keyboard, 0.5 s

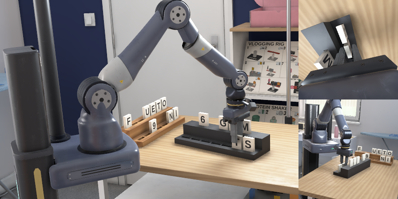R 281 609 1708, 0 100 0, -67 0 -75, 26. Base. Camera 1472, -2 25 97, 100 7 0

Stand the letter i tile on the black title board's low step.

> a2 r33 w4 q1 x1
